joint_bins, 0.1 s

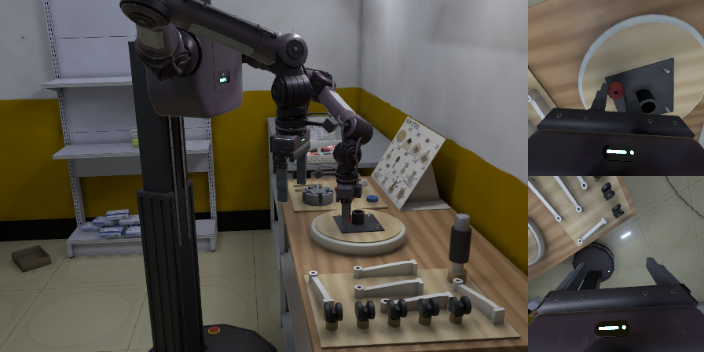R joints -43 126 31 112 -64 17 139, 442 -321 337, 0 0 -100, 0 -100 0, 110. L joints 56 31 -86 80 -69 -26 138, 453 134 85, 0 0 -100, -9 100 0, 29. Torso joints 850. Base. Camera 798 -1302 693, -38 88 -30, 92 39 -3

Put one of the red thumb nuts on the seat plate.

128 128 128 128 128 128 128 255 128 128 128 128 128 129 127 1 128 128 128 128
